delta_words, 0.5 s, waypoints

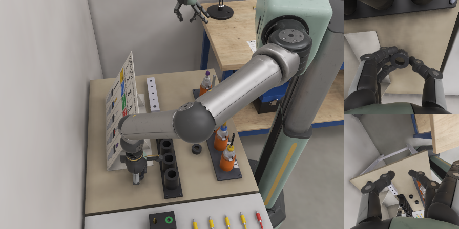R 74 817 1357, 0 100 -1, 99 -1 -16, 30, tips 0 -24 145, 23 103 129, 0 23 147, -23 99 133. L -122 1053 636, 1 100 7, -2 7 -100, 35, tips 0 24 144, 23 -17 145, 0 -29 147, -23 -17 145. Base. Camera 1951, 1 74 67, 100 -1 0

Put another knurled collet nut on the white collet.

R right 1 up 1 near 1 close 1t500500500i500499500m500500500r500504496 L right 6 up 77 near 35 close 15t500480493i500506498m500522494r500505499 B500500500
